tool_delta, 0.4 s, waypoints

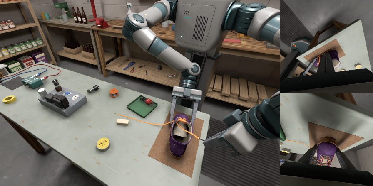R 181 500 401, -23 67 -71, 95 0 -31, 80. L 214 396 238, -20 93 31, -80 3 -60, 2. Base. Camera 527, -1 62 78, 100 2 0

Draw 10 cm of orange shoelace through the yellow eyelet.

R500500501500500500525 L500500500500500500522 B500500500
